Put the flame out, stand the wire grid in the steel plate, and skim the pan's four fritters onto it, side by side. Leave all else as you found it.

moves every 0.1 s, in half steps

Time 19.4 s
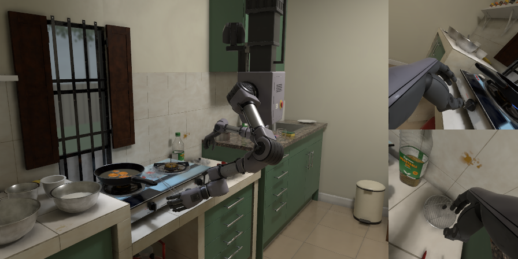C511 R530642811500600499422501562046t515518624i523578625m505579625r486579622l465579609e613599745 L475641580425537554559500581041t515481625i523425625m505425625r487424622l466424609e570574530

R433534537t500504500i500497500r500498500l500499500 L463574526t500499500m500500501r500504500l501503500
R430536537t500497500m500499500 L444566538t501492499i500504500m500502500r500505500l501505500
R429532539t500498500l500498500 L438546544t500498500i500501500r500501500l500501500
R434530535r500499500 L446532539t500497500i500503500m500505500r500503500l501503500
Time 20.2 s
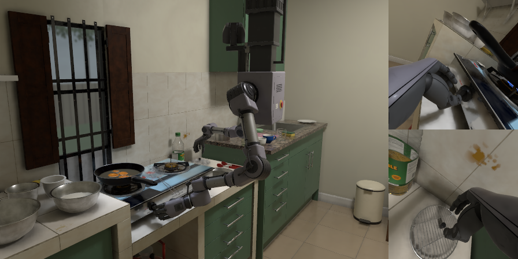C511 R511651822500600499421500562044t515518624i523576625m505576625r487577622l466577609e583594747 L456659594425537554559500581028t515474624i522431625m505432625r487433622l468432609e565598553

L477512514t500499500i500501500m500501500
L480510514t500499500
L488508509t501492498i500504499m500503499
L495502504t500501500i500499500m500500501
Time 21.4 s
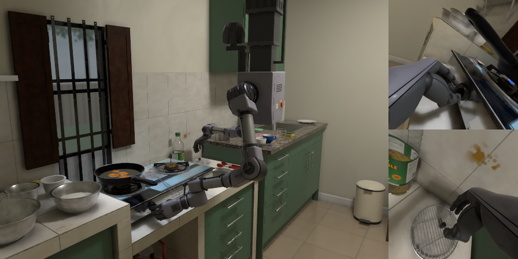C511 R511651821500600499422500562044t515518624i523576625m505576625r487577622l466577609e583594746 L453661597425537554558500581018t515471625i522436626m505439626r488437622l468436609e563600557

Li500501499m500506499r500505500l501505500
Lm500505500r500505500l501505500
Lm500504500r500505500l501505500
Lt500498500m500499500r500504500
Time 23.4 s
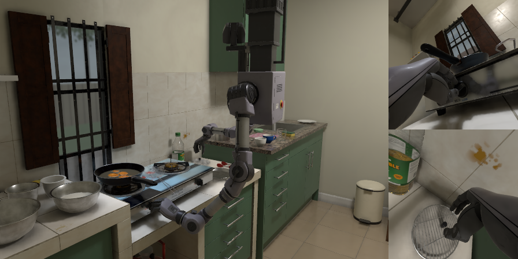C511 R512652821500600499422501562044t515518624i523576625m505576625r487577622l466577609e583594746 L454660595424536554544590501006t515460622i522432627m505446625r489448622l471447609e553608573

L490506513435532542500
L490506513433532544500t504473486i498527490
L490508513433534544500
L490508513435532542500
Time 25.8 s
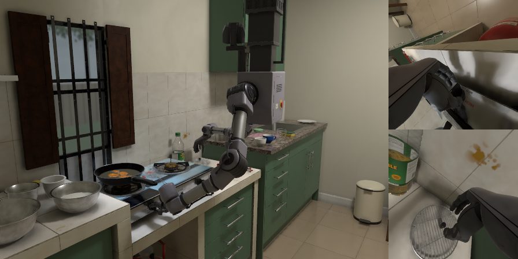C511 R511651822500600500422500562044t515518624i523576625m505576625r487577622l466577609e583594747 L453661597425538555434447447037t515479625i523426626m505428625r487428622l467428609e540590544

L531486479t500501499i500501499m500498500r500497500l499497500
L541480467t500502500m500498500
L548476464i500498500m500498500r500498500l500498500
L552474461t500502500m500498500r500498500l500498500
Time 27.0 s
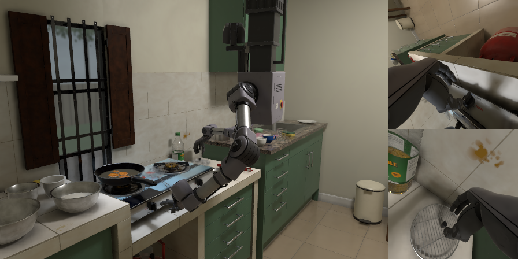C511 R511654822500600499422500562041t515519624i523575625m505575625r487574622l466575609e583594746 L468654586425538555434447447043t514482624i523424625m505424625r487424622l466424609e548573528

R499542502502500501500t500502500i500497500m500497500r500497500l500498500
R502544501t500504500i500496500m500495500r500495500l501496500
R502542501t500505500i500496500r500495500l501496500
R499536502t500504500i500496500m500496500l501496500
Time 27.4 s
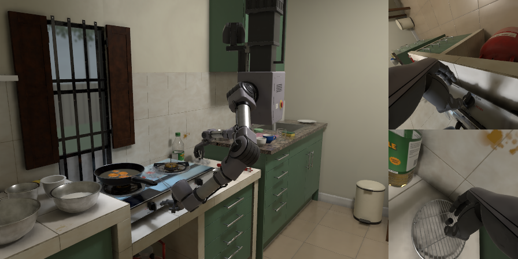C511 R512663822500600500421500562033t515523624i523571625m505570625r487569622l467571609e579593746 L468654586425538555434447447043t514482624i523424625m505424625r487424622l466424609e548573528

R499522502t500501500i500500501m500500501
Rt500505499i500498500m500499500
Rt500501500m500498500l500499500
Rt500502500i500497500r500497500l501497500
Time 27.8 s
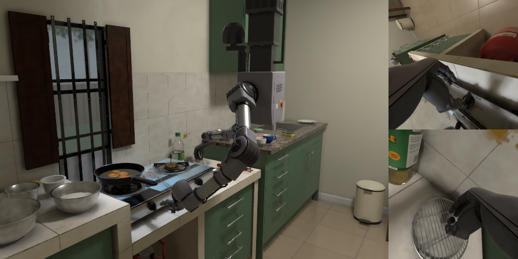C511 R511665822500600500421500562028t515526624i522569625m505569625r487568622l467569609e577592746 L468654586425538555434447447043t514482624i523424625m505424625r487424622l466424609e548573528

Rt500498500i500499500m500499500
Rt500502500i500497500m500497500r500497500l501497500
Rt500504500i499494500m500495500r500495500l501495500
Rm500495500r500495500l501495500
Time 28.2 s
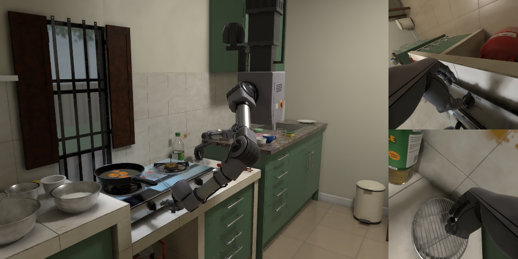C511 R511665822500600500422500562022t515528624i522564626m505564625r488563622l468564610e577592746 L468654586425538555434447447043t514482624i523424625m505424625r487424622l466424609e548573528

Rt500504500i499494500m500495500r500495500l501494500
Rt500504500i499494500m500495500r500495500l501494500
Ri499494500m500495500r500495500l501494500
Rt500504500i499494500m500495500r500495500l501494500
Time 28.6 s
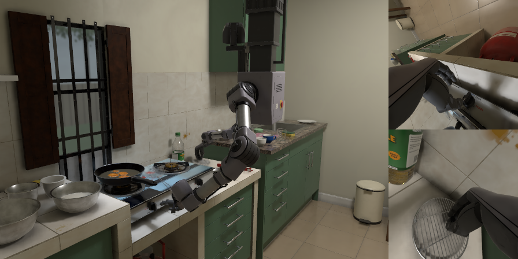C511 R511665822500600500422500562012t515531624i521558626m505559625r488558622l470558610e577592746 L468654586425538555434447447043t514482624i523424625m505424625r487424622l466424609e548573528

Rt500499500i500497500m500495500r500495500l501495500
Ri500499499m500497500r500495500
Rt500506498i500496498m500499499r500496500l501497500
Rt501513497i500494498
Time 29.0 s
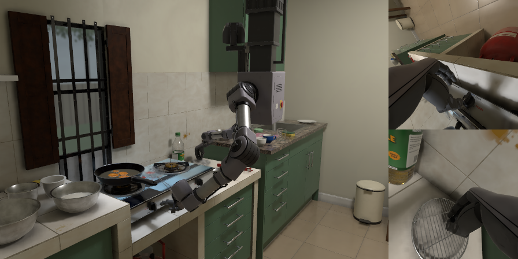C511 R511665822500600500422500562011t515530624i521556625m505556626r489552622l471552610e577592746 L468654586425538555434447447043t514482624i523424625m505424625r487424622l466424609e548573528

Rt501512497m500499499
Rm500498499
Rt501509498i499493498
Rm500497499
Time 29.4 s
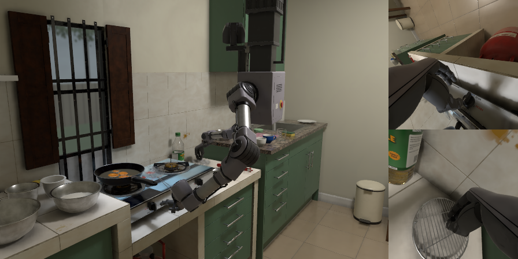C511 R511665822500600500422500562009t515533624i521556626m505557626r489551622l471551610e577592746 L468654586425538555434447447043t514482624i523424625m505424625r487424622l466424609e548573528

Rm500496498
Rt501510497
R500492500m500497498 L495490497502496501500t501501500i500499500m500499500r500499500l500499500
R500468500 L481460486504482500500
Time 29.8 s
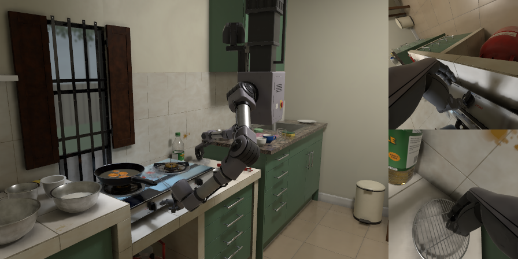C511 R511664822500600500422500562009t515533624i521556626m505557625r489551622l471551610e578592746 L467653586425537554435447446043t515482624i523424625m505424625r487424622l466424609e548573528

R501446498t502510497 L470438480507472497500t500502500i500499500m500498500r500498500l500498500
R501438494 L476444481506468487500i500499500
R506444487t502511497i499492497m500496499 L489468487503468480500t500502500i500498500m500498500r500498500l500498500
R514454473t502512496m500496498 L505492489496470476500
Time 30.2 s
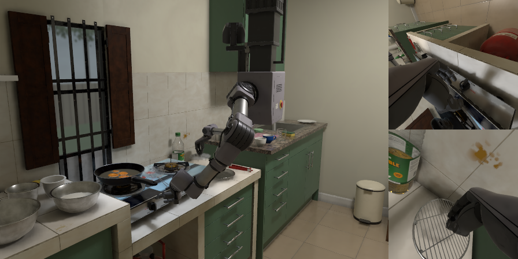C511 R512653821500600500422500562009t515533624i521556626m505557625r489551622l471551610e584595746 L462643582418542539444454431047t515484624i523422625m505422625r486422622l465422610e541556520

R521466454 L510510483490472478500t500502500i500498500r500498500l500498500e461442488
R528480435498498499500 L504520467481474486500m500499500e475468494
R535490423 L495526455472476492500t500502500i500498500m500498500r500498500l500498500e494492499
R539496416 L487524448469476497500e502502501
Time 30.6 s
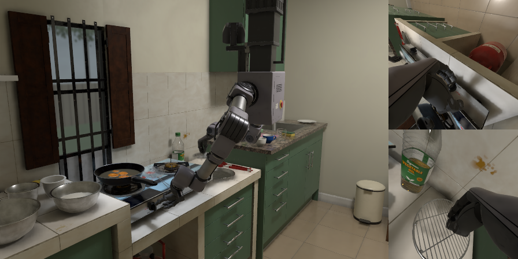C511 R519648807500600500421500561008t515533624i521556626m505557625r489551622l471551610e597602739 L463647573418556514453449428051t515486624i523420625m505420625r486420622l465419610e536549519

R540502412 L488518443469476500500t500502500i500498500m500498500r500498500l500498500
R540502407 L488512439469474500500i500499500l500499500
R542502408 L491510438471472498500t500502500i500498500m500498500r500498500l500499500
R543502409 L493508439472470499500i500499500m500499500l500499500e493496500
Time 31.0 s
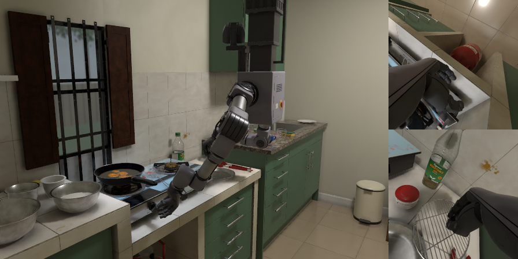C511 R527648787500600500421500562008t515533624i521556626m505557625r489551622l471551610e611607727 L460650559418556486466434433055t515488624i524418625m505418625r486418622l465418610e536548519

R541500410 L496504441475470499500t500502500i500498500m500498500l500498500e496498500
R541500410 L499500441478468501500i500499500m500499500e500498500
R541500410 L501496444480466502500t500502500i500498500m500498500r500498500l500499500e504502500
R540502412 L503494445482464503500l500499500e504504500
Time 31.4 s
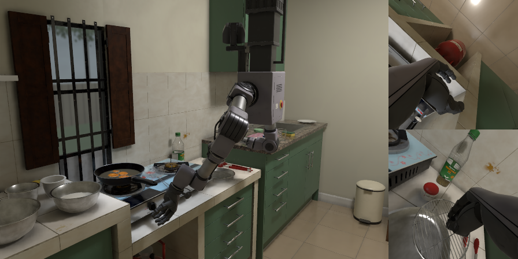C511 R536647769500600500421500562008t515533624i521556626m505557625r489551622l471551610e621610712 L460650546424551459482424438058t515490624i524417625m505416625r486416622l464416610e535548519

R539504413 L503490448485462505500t500502500i500498500m500498500r500498500l500499500
R535510420 L506488452487462506500l500499500
R530520436 L508488456489464507500t500502500r500498500l500499500
R518536462 L510488461492464509500i500499500m500499500l500499500
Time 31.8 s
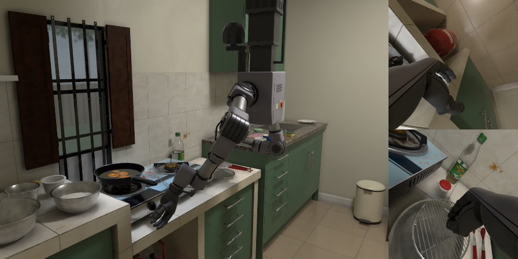C511 R542650754500600500421500561008t515533624i521556626m505557625r489551622l471551610e626610693 L462647535436543436502418443062t515492624i524415625m505415625r486414622l464415610e536549519

R509544482 L508488467494468510500l500499500
R503532495 L506494483496480507500
L502498497
R499500502
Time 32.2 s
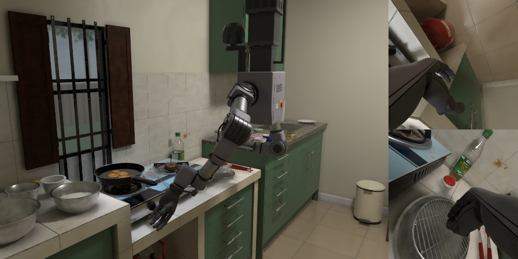C511 R543656752500600500421500561008t515533624i521556626m505557625r489551622l471551610e627609689 L463646532443539428512417445063t515492624i524415625m505414625r486414622l464414610e538551519

hold
hold
R502510501
R502520501500502500500
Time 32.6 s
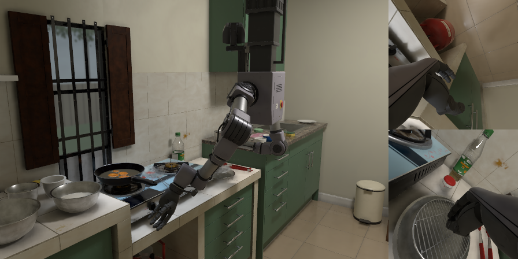C511 R543657752500600500421500561008t515533624i521556626m505557625r489551622l471551610e627609689 L463646532443539428512417445063t515492624i524415625m505414625r486414622l464414610e538551519

R500526500
R500526500
R500528500
R502526501
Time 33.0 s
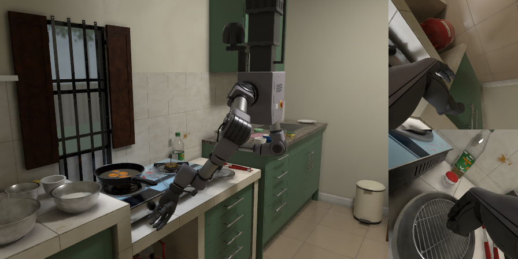C511 R543663752500600500422500562008t515533624i521556626m505557625r489551622l471551610e627610689 L463646532443539428512417445063t515492624i524415625m505414625r486414622l464414610e538551519

R500516500
hold
Rt502510497i499493497m500497499
Rt502508498i500494498
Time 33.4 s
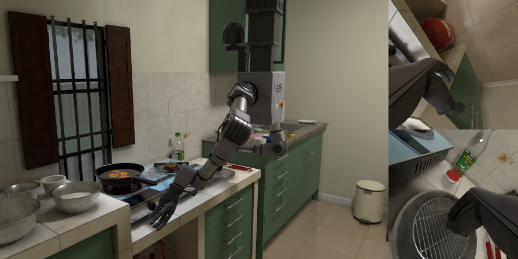C511 R543664752500600500422500562009t515533624i521556626m505557625r489551622l471551610e627610689 L463646532443539428512417445063t515492624i524415625m505414625r486414622l464414610e538551519

Rt501506498i500496498m500498499
Rt500502500i500498500m500499500
Rt499500500i500500501m500501500
Rt500500499i500501500r500501500l500501500
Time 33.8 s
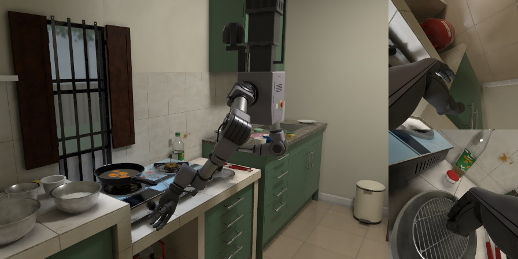C511 R543664752500600500422500562011t515532624i521557627m505558625r489551622l471551610e627610689 L463646532443539428512417445063t515492624i524415625m505414625r486414622l464414610e538551519

Rt500500499m500501500r500502500l500502500
Rt500499500i500501499m500501500r500502500
Rt500497501i500503500m500503500r500504500l499504500
Rt501493501i501508500m500508500r499508500l499507500
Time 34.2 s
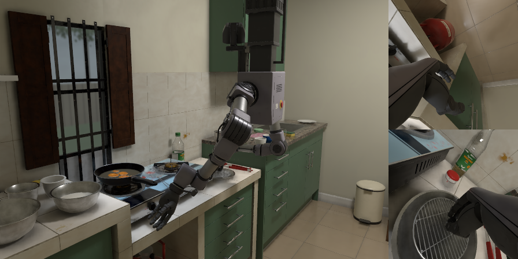C511 R543664752500600500422500562016t515529624i521559626m505561625r489554622l470554610e627610689 L463646532443539428512417445063t515492624i524415625m505414625r486414622l464414610e538551519

Ri501510500m500508500r499507499l498510500
Rt500497500r499511500l498511500
Rt500501500r499509500l498509500
Ri500501500l499506500
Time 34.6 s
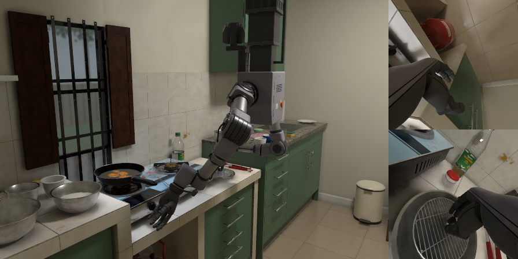C511 R543664752500600500422500562028t515525625i522568626m505567625r488565622l468566610e627610689 L463646532443539428512417445063t515492624i524415625m505414625r486414622l464414610e538551519

R500496500t500501500 L501498498500498500500t500501500i500499500m500499500r500499500l500499500
R500474500t500498500i500502500m500503500r500503500l499503500 L506494487500484504500
R500450500t500499500i500500499m500501500r500501500l500501500 L507490476499472509500i500499500m500499500
R500438500t500496500i500503500m500503500r500504500l499503500 L509488473499464513500t500502500i500498500m500498500r500499500l500499500
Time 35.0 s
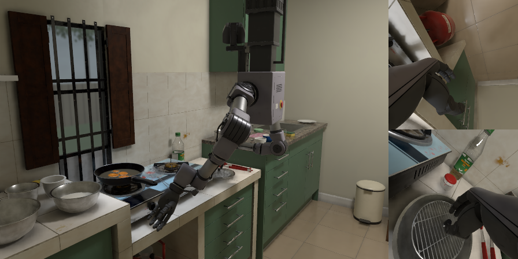C511 R543657752500600500422500562029t515525625i522569625m505569625r487569621l467570610e627609689 L464644528451537421522418448064t515493624i524414625m505413625r486413622l463413609e537550519

R493438500t500499500i500501500m500501500r500501500l500501500 L510488476500464516500t500501500i500499500m500499500
R461442502497494505500t500496500i500504500m500504500r500504500l499504500 L512488480501464517500t500502500i500498500m500498500r500498500l500499500
R427446505493490512500t500499500i500501500m500501500r500501500l500501500 L513488482500466519500i500499500
R409444503491486515500t500496500i500504500m500504500r500504500l499504500 L510488487502466520500t500502500i500498500m500498500r500498500l500499500
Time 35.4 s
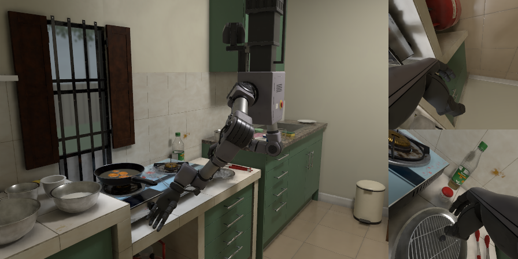C511 R533645753495600497419498558035t515522625i523572625m505572625r487572622l467573610e621611692 L467642524469532411545422456068t515495624i524412625m505411625r485411622l463411609e540553519

R409440503491484515500t500499500i500501500m500501500r500501500l500501500 L512490488504466521500i500499500m500499500
R416438500492484516500t500496500i500504500m500504500r500504500l499504500 L511490490505468522500t500502500i500498500m500498500r500498500l500498499
R418434497492482516500t500499500i500501500m500501500r500501500l500501500 L511492490507468523500i500499500m500499500r500499500
R421430494493482515500t500496500i500504500m500503500r500504500l499503500 L509494494507470523500t501502500i500498500m500498500r500498500l499497499
